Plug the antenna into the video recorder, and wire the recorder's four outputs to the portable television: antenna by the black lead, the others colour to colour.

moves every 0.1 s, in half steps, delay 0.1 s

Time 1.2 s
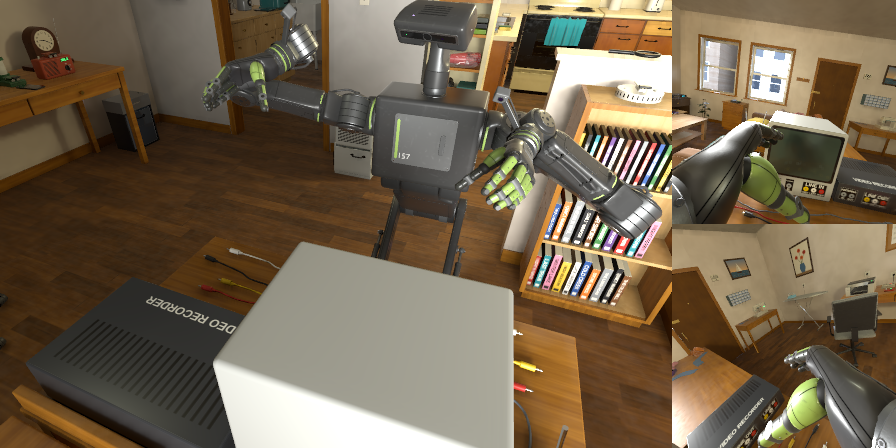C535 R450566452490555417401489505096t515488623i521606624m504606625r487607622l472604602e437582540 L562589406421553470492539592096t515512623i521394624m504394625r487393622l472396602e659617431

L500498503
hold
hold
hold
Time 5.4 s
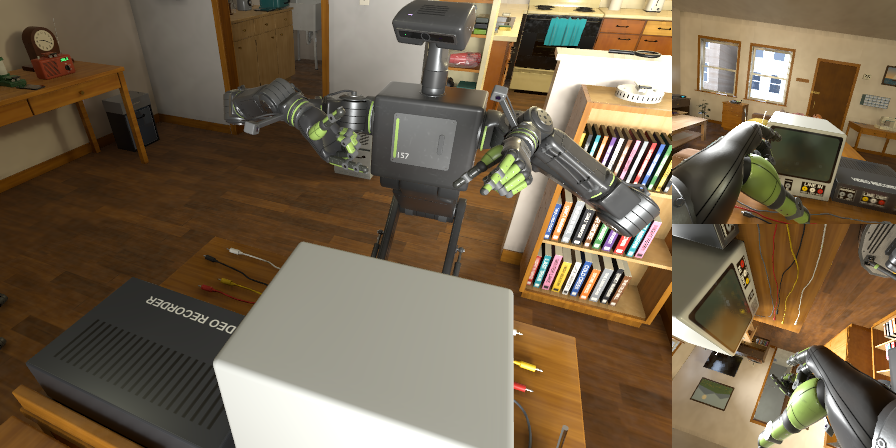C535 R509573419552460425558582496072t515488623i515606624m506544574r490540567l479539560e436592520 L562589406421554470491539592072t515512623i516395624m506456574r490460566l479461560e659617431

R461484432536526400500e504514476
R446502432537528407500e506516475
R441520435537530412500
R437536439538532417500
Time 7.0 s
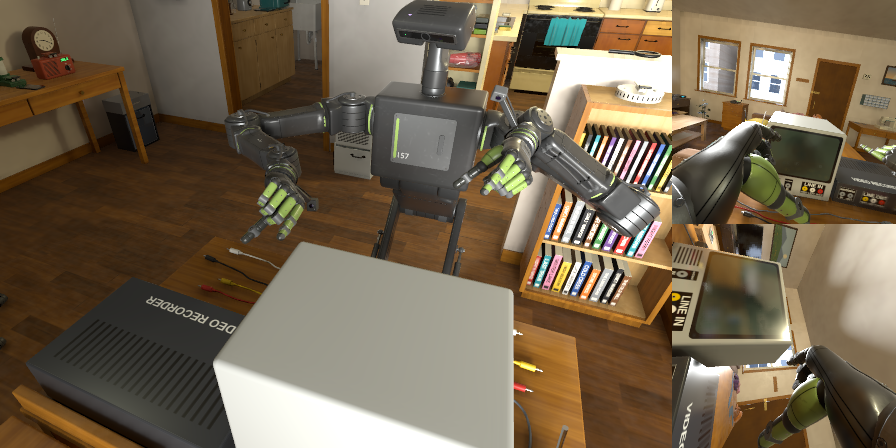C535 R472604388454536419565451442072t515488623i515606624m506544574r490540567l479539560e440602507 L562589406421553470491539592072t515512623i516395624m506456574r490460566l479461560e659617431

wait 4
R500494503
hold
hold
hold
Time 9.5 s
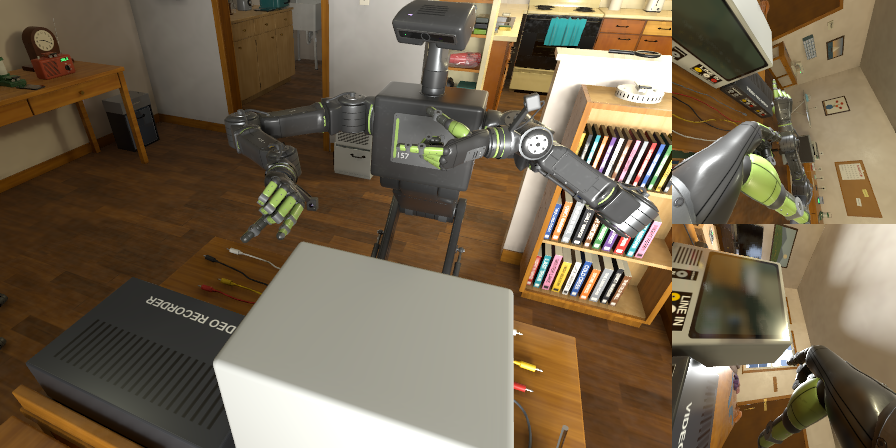C535 R472603388454535419565451442072t515488623i515606624m506544574r490540567l479539560e440601507 L542570441425464555566457562072t515512623i516395624m506456574r490460566l479461560e659618431

L521416476592526544500e501504501
L528422449595522544500e499506501
L533430422599516543500
L536448400602512543500
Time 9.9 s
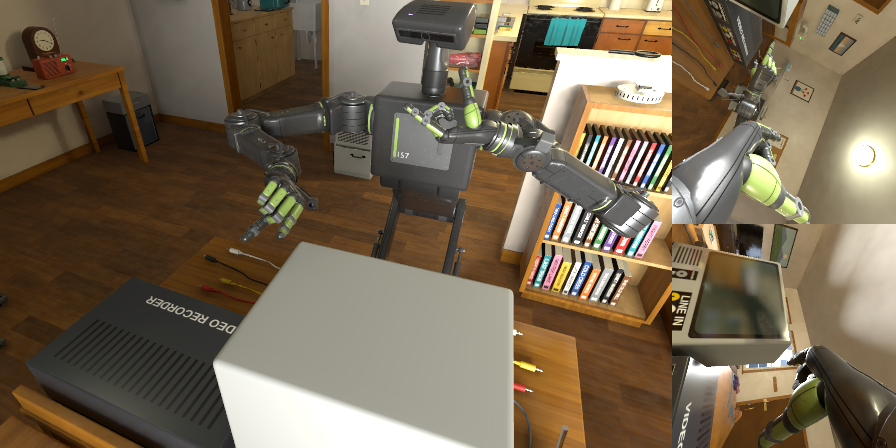C535 R472603388454535419565451442072t515488623i515606624m506544574r490540567l479539560e440601507 L549551429452414518588454514072t515512623i516395624m506456574r490460566l479461560e659617431

L539470380603510544500
L540498367603504544500e493512499
L540526362602498540500
L540554362602494537500
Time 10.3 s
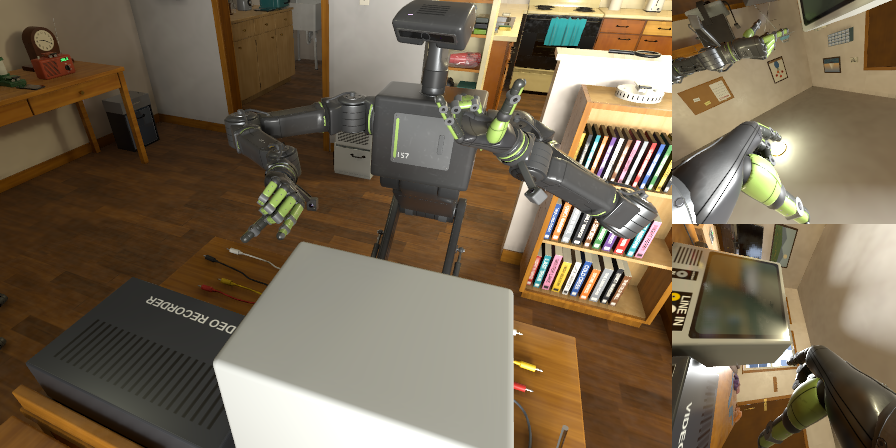C535 R472603388454536419565451442072t515488623i515606624m506544574r490540567l479539560e440601507 L558550397481417448598487486072t515512623i516395624m506456574r490460566l479461560e658618431

L543578373599490537500
L541600386597486533500
L538616405593484529500
L538626428588480526500e503500500
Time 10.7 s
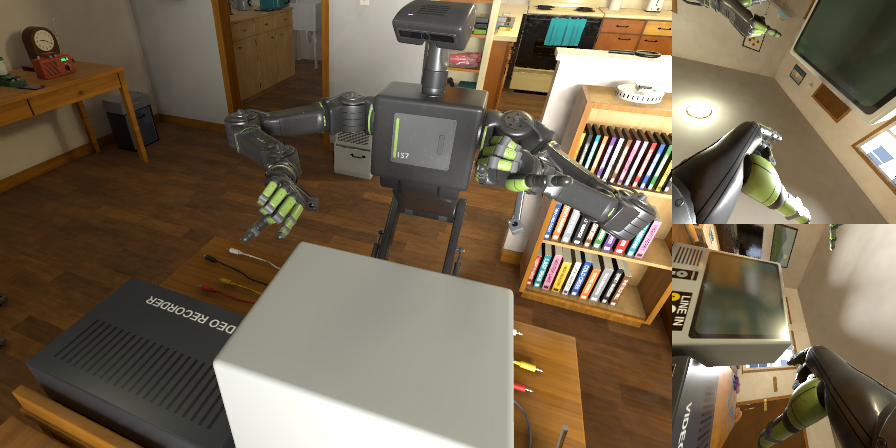C535 R472603388454535419565451442072t515488623i515606624m506544574r490540567l479539560e440601507 L568574369504472404598519498072t515512623i516395624m506456574r490460566l479461560e658620431

L537632449582478520500e499496499
L537626469576476517500e499498499
L534622486572476513500e499502499
L533612502565478509500e496504499
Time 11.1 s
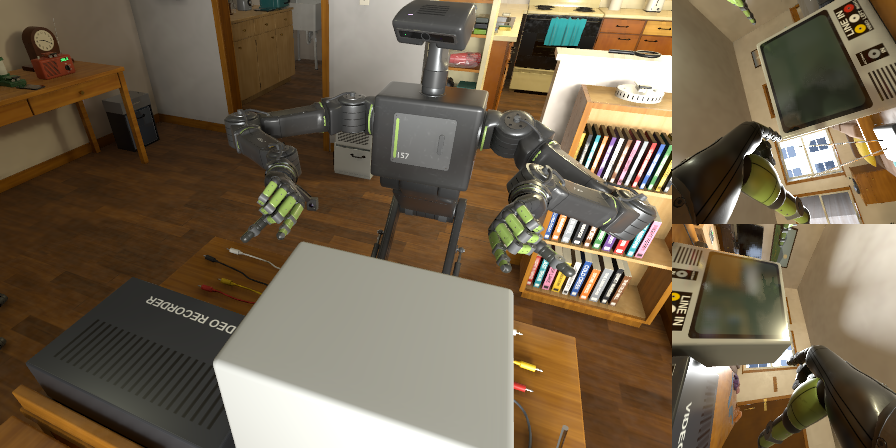C535 R472603388454535419565451442072t515488623i515606624m506544574r490540567l479539560e440601507 L577605361521531407593524529072t515512623i516395624m506456574r490460566l479461560e658619431

L530600513558478507500e499500499
L528584520552480504500
L525570523544482502500
L520558526537484500500
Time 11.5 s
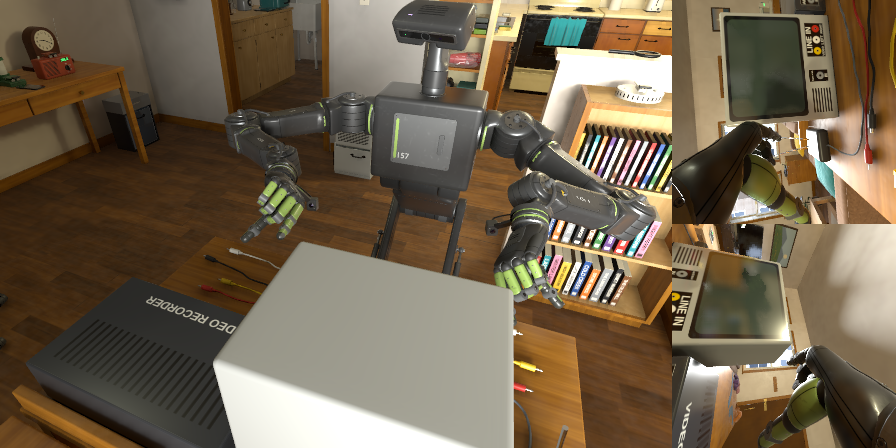C535 R472603388454535419565451442072t515488623i515606624m506544574r490540567l479539560e440601507 L584627365532565431586511550072t515512623i516395624m506456574r490460566l479461560e658620431

L515544524530486499500
L514532520523490500500e499496499
L510520516516494501500e503494500
L506508509508496500500e501494499
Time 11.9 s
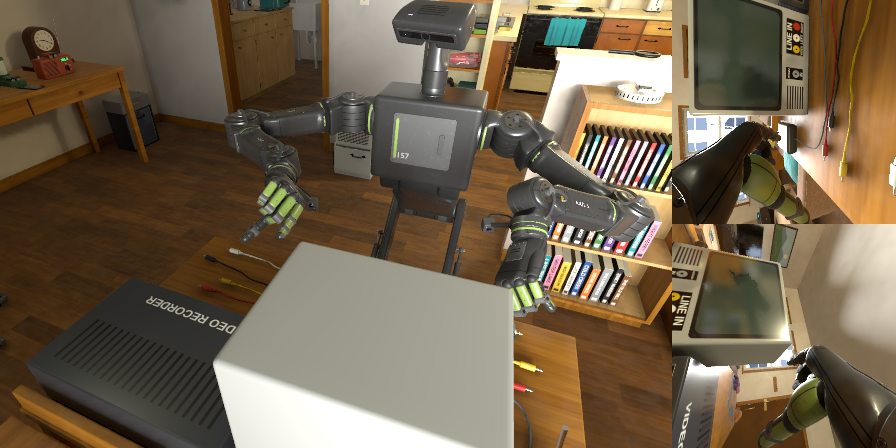C535 R472603388454535419565451442072t515488623i515606624m506544574r490540567l479539560e440601507 L587635370537576447582501558072t515512623i516395624m506456574r490460566l479461560e658620431

L501502504e499500499
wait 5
L500496503
hold
L500496503
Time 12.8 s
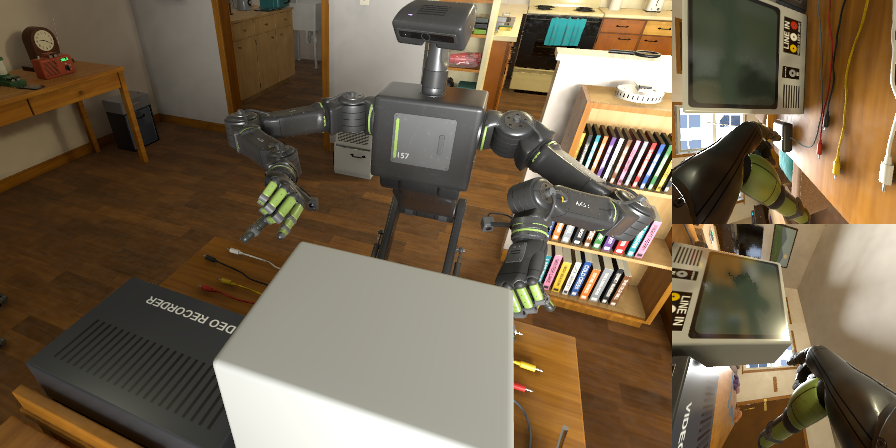C535 R472603388454535419565451442072t515488623i515606624m506544574r490540567l479539560e440601507 L587636371537577448581500558072t515512623i516395624m506456574r490460566l479461560e658620431

hold
hold
R493512507507506499500t500506502i500494502 L499502496t500494501i499512501
R483530511516512496500t500512502i500489502 L496508490t500488501i499517499
R470550515523518494500t500511501i500488501e497482503 L494516483t500487501i500515496
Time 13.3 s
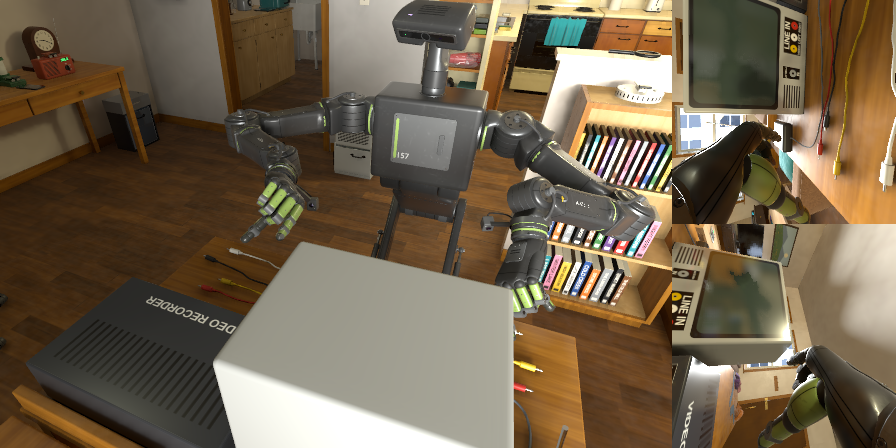C535 R471606388452539421563453438067t515491624i515602625m506544574r490540567l479539560e439600508 L587636370537577448581500558064t515508624i515403625m506456574r490460566l479461560e657620431

R460566520531522494500t500510499i500489497 L492522477t500489497i501514483
R453582524540528492500t500508495i500490491 L490528470t500489492i501511485
R446594525547532490500t500510489i501487483 L487532467t500487483i501510489
R445596527547532490500t501511484i501490486 L489538472i501510497
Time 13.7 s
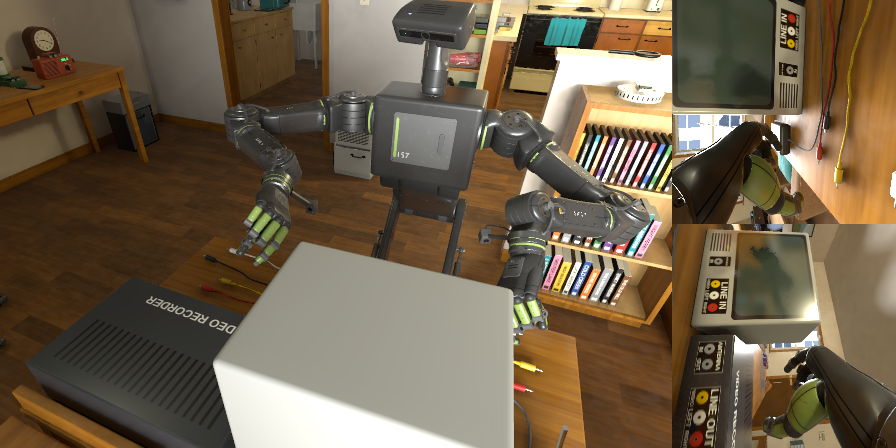C535 R461623394442560445547469417043t515506622i516584619m506544574r490540567l479539560e440597507 L585642364537577448581500558037t516491619i516423609m506456574r490460566l479461560e654623430

R446594525545530492500t501510487i501491492 L492540477t501490491i502511500
R459590513534524494500t501512492i501490498e513506470 L494538483t501490497i500505500
R473578499521514496500t500510497i501489499e513512470 L496532487t501490499i500504500
R480562494511508497500t501511499i501495500e511516477 L499526490t500497499i500501499
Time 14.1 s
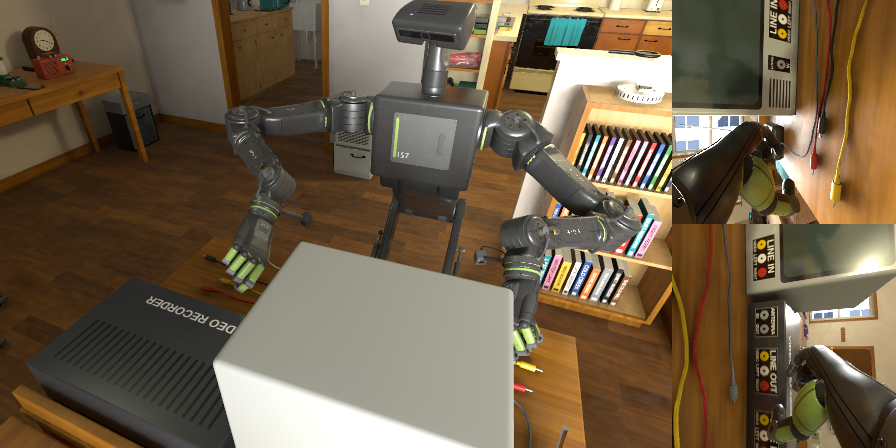C535 R450645398438574476528493404021t517520607i517570608m506544574r490540567l479539560e442599501 L583651359537577448581500558018t517478607i517433608m506457574r490460566l479461560e652626430

R484548496507506499500t500502500i500499500 L497518492i501505498m500500498r500500498l500499498
R490532499506504500500t500499499i501497498m500500499r500500498l500500498 L499510496t500499500i500501500m500500501r499500500l500499500
R494518500504504499500t500499500i500498500m500500501r500500499l500500499 L499504499t501497500m500500501
R499508501t501503500m500500501 L500502500t501496500r500500501l500500501
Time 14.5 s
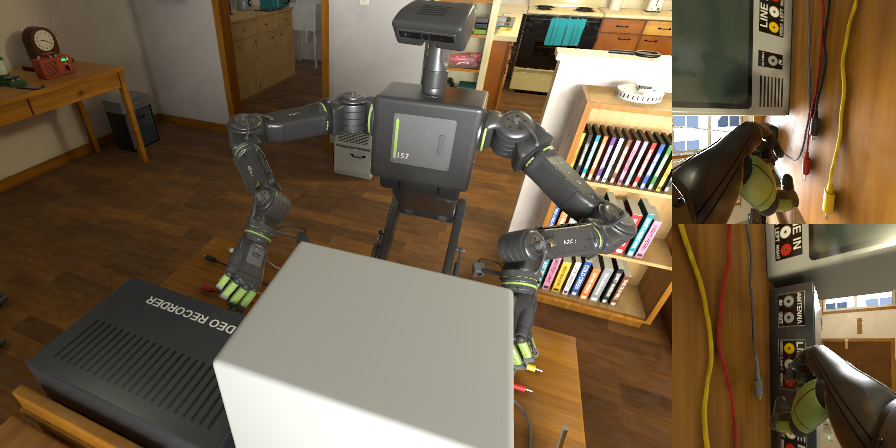C535 R447655397438576484524499403014t517525606i518565607m506543574r490540565l479539559e444601499 L582655357537577448581500558014t517475606i518435607m506457574r490460565l479461559e651628430

R499502501r500500501l500500501 Lt501497499i501504499m500500499r500500499l500500499
R499498501500500500500t500504499i500496499m500500499r500501500l500501500 Lt500498500i500501500m500499500r501500500l500501500
Rt500501500i499500500r500500501l500500501 Lt500497499i500503499m500500499r500500499l500500499
Ri500501500 Lt500500501i500498501m500500501r500500501l500500501
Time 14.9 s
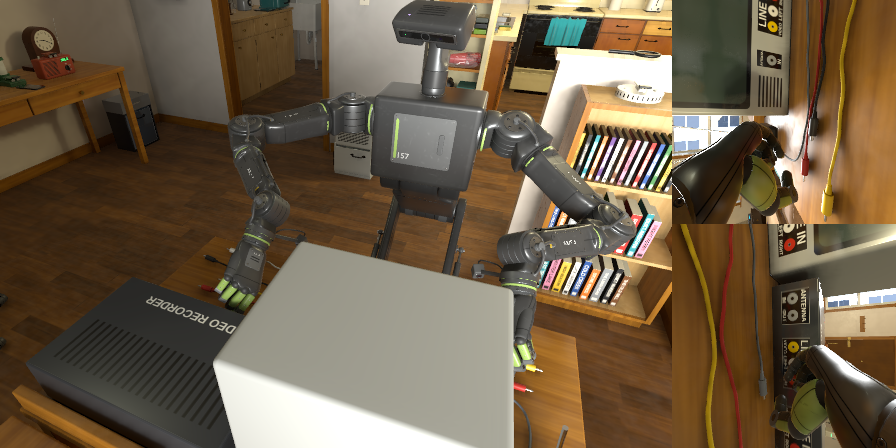C535 R446656397438577485523500403009t518529606i518563607m506543574r490540566l479539559e444601498 L582656357537577448581500558010t517471606i518437607m506456574r490460566l479461559e651628430

Rm500500501
R501500501
R500508500500502500500l500500499
R499518496
R497524494501504501500
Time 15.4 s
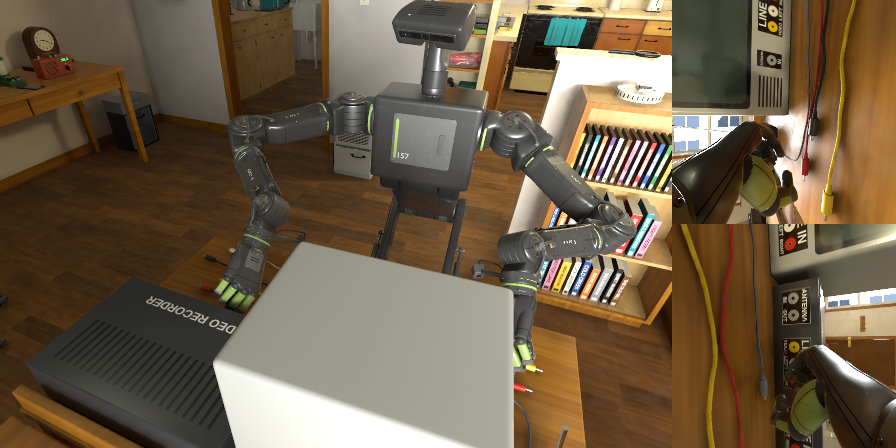C535 R446657397438577485522500403011t518529606i518565608m506543575r490540566l479539560e444603497 L582656357537577448581500558010t517471607i518435608m506457575r490460566l478461560e651628430

R497528494500506503500
R499526496
R499522499
R501516501
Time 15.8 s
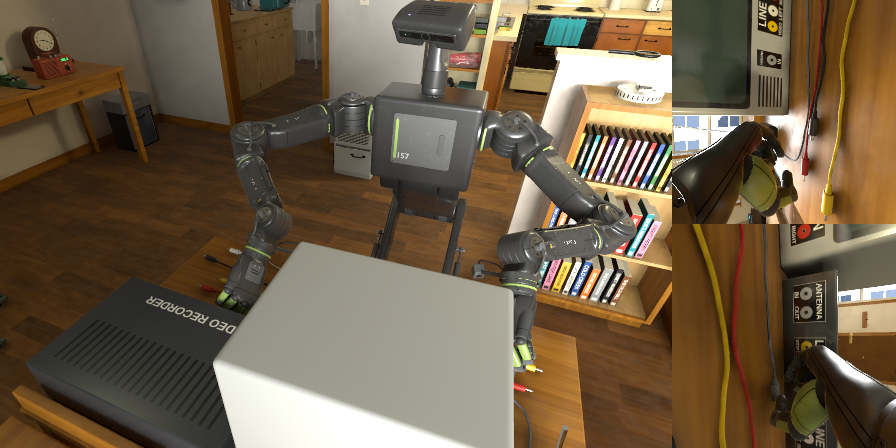C535 R446663396436576487520500402011t518529606i518565608m506543575r490540566l479539559e446606495 L582656357537577448581500558010t517471607i518435608m506457575r490460566l478461560e651628430

R501512501
hold
R500502503
hold
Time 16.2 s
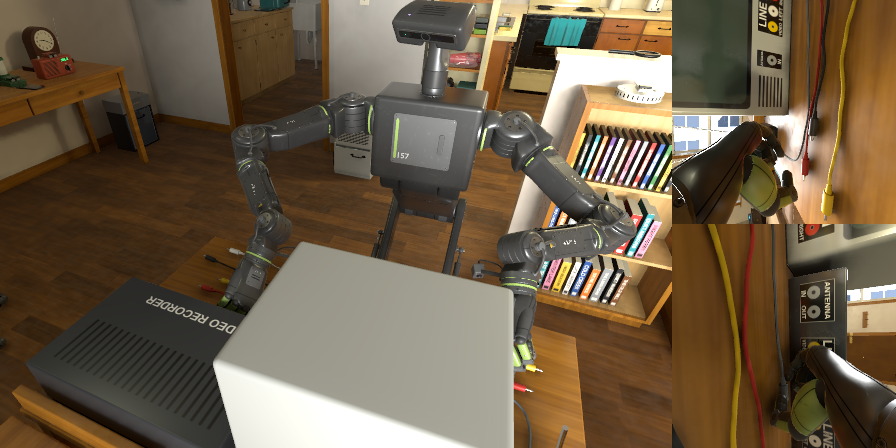C535 R446666396436576487520500402011t517529606i518565608m506543575r490540566l479539559e446607495 L582656357537577448581500558010t517471607i518435608m506457575r490460566l478461560e651628430

hold
Rt500501500i500499500
Rt500505500i500495500
hold
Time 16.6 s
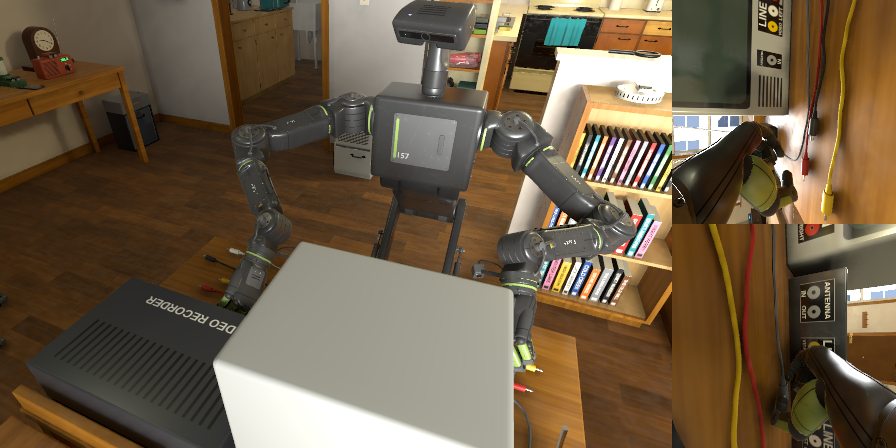C535 R446666396436576487520500402009t517530606i518564608m506543575r490540566l479539559e446607495 L582656357537577448581500558010t517471607i518435608m506457575r490460566l478461560e651628430

R500500503i501495500
Ri500495500 L499498501
R500500503t500501500
Rt500499499i500499499m500500499r500500499
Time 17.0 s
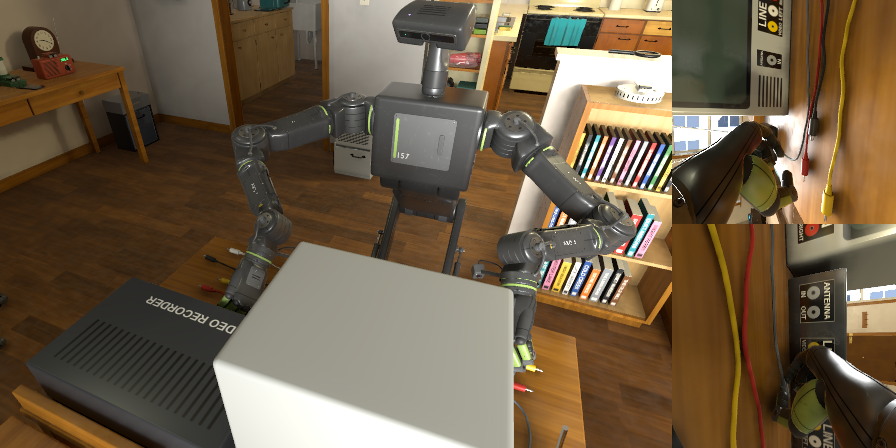C535 R446666395437576487520500402003t517533606i518560608m506543575r490540566l479539559e446607495 L582656357537577448581500558010t517471607i518435608m506457575r490460566l478461560e651628430

Rt501504497i501495497m500500497r500500498l500501498
R500498503t502508495i502492495r500500497l501500497
R501490501t502509496i502491496m500500497r500500497l501501497
R504482501t501507498i501494498m500500497r500500497
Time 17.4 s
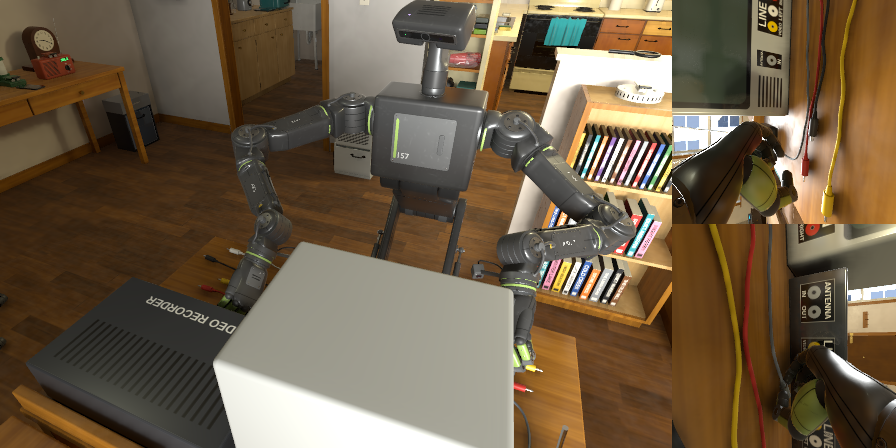C535 R446665396437576487520500402001t518534605i519558606m506543571r491540563l479539557e446607495 L582656357537577448581500558010t517471607i518435608m506457575r490460566l478461560e650628430

R510470499500496500500t500504499i500497500m500500497r500500497l500500498
R514462497500488500500i500497499m500500497r500500497l500500498
R516462496500482500500t500505498i500495499m500500497r500500497l500500498e496476504
R516468496500482500500m500500497r500500497l500501498e494476508
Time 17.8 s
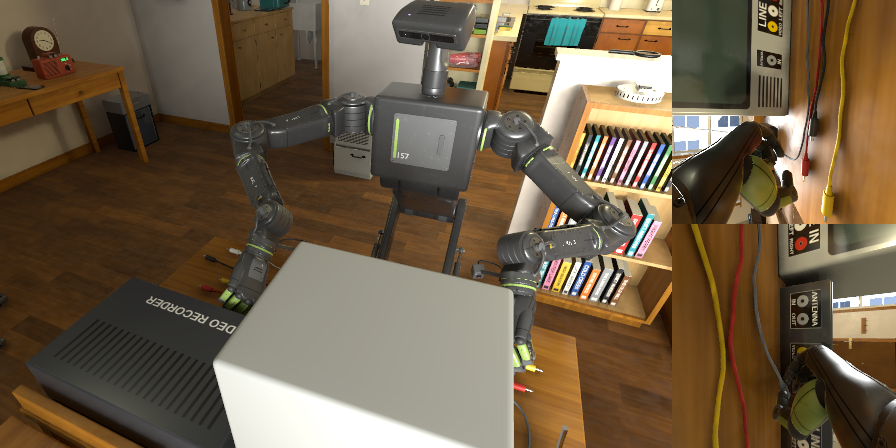C535 R449659394438576482528500404001t518534606i519558607m506543567r491540560l479540554e445603496 L582656357537577448581500558010t517471607i518435608m506457575r490460566l478461560e651628430

R511478497500488500500
R506490500501494499500t501506497m500500497r499501498l500501498
hold
L501498501
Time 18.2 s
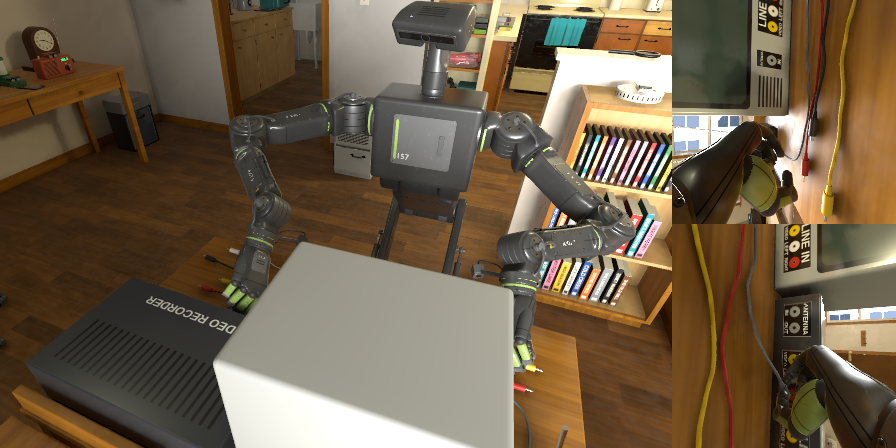C535 R450656394439577479533501406001t517534607i518557608m506543564r490540557l478541552e445601497 L582656357537577448581500558010t517471607i518435608m506457575r490460566l478461560e651628430

Ri501495497m500501499r500502499l500501499
hold
hold
R507494501500496500500
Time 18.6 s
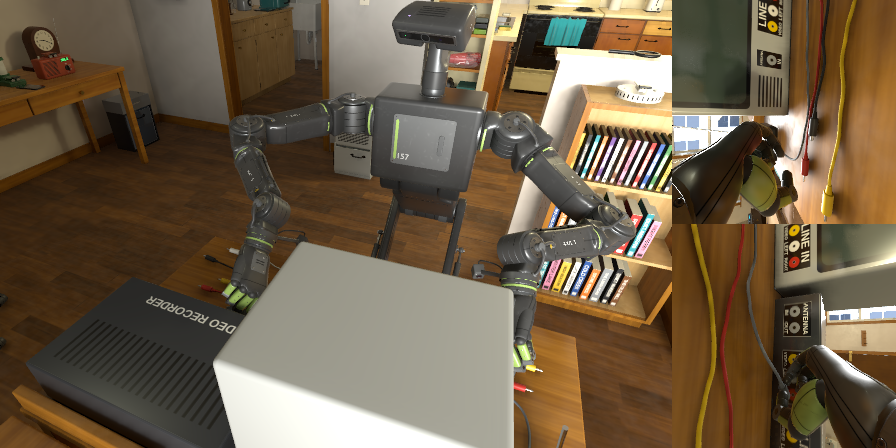C535 R450656394439577479533501406002t518534607i518557608m506544563r490542556l478542551e445601497 L582656357537577448581500558010t517471607i518435608m506457575r490460566l478461560e651628430

R514486500500488500500
R523476494499478499500
R531472492500470497500
R537472492501466499500
